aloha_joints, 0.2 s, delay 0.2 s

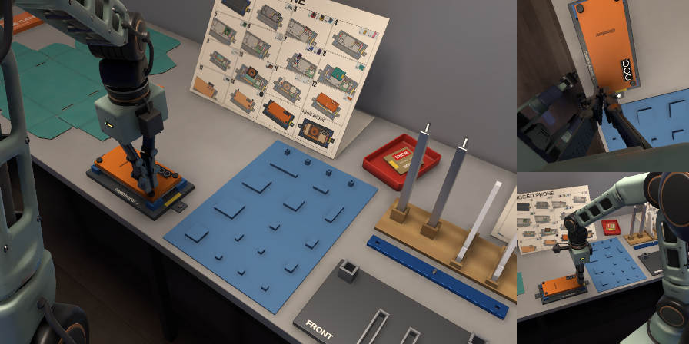R joints -14 13 1 119 0 48 123, 416 108 77, 0 0 -100, 96 -29 0, 4. Torso joints 346. Base. Camera -87 -291 671, 68 25 -68, 36 -93 1
[-0.251, 0.226, 0.023, 2.068, -0.004, 0.844, 2.139, 0.03, 0.346, 0.000, 0.000, 0.000]

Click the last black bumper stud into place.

[-0.297, 0.109, 0.046, 1.932, 0.002, 1.103, 2.204, 0.44, 0.346, 0.000, 0.000, 0.000]
